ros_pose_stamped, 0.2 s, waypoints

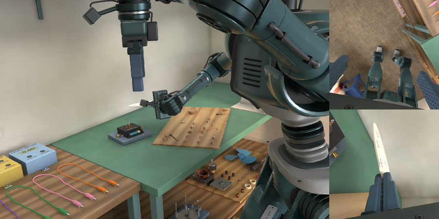R 377 -510 145, 34 -91 -24, 7 -23 97, 1. L 392 140 410, 0 0 -100, 0 -100 0, 110. Base. Camera 352 837 571, -1 -95 -32, -100 3 -5
right_pose: {position: {x: 0.3774, y: -0.5097, z: 0.1455}, orientation: {x: 0.776, y: 0.134, z: 0.112, w: 0.606}}
right_gripper: {position: 0.0009}
left_pose: {position: {x: 0.3919, y: 0.1404, z: 0.4104}, orientation: {x: -1.000, y: 0.000, z: 0.000, w: 0.000}}
left_gripper: {position: 0.1100}
base: {forward: 0.0000, left: 0.0000, turn_left: 0.000}

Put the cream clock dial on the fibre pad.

right_pose: {position: {x: 0.4393, y: -0.4517, z: 0.1255}, orientation: {x: 0.753, y: 0.174, z: 0.145, w: 0.618}}
right_gripper: {position: 0.0008}
left_pose: {position: {x: 0.3919, y: 0.1404, z: 0.4099}, orientation: {x: -1.000, y: 0.000, z: 0.000, w: 0.000}}
base: {forward: 0.0004, left: 0.0004, turn_left: 0.000}
